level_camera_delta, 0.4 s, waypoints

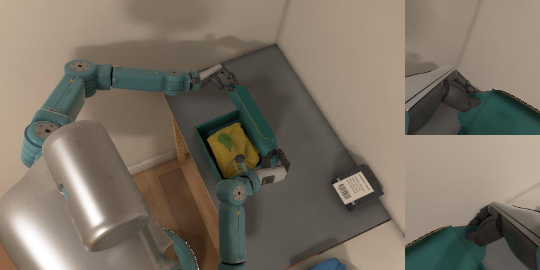R 231 1047 441, 26 42 87, 96 0 -28, 0, tips 14 40 123, 21 52 125, 4 56 126. L 113 1046 686, 84 43 -34, -37 0 -93, 0, tips 15 -37 124, 21 -49 125, 4 -51 125. Base. Camera 1254, 0 90 43, 100 0 0

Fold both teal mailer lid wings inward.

R490500508501509500500t503507498i499493497m500492496 L503500485499491500500t502487496i499507498m500505497 B500500500
